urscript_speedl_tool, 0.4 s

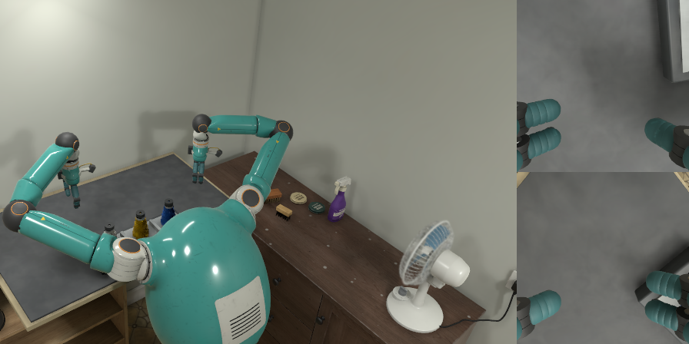R -104 1144 1635, 0 100 1, 2 1 -100, 60, tips 0 -39 137, 12 38 139, -12 38 139. L -521 1145 1419, 0 100 0, 47 0 -88, 60, tips 0 39 138, 12 -38 139, -12 -38 139. Base. Camera 1323, 6 56 83, 99 -11 0

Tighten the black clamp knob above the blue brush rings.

halt
